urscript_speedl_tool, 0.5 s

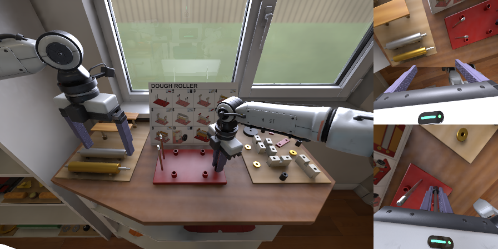R 122 471 345, -1 100 0, 41 0 -91, 19. L -232 311 295, 0 100 0, 98 0 -20, 128. Head 18 38. Camera 1375, 0 61 79, 100 0 0

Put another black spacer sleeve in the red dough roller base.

speedl(in_tool([-0.001, 0.000, -0.072, 0.00, 0.00, 0.00]), a=5) # right
rq_move(188) # right
speedl(in_tool([0.000, 0.000, 0.000, 0.00, 0.00, 0.00]), a=5) # left
rq_move(0) # left
set_head([0.00, 0.00])
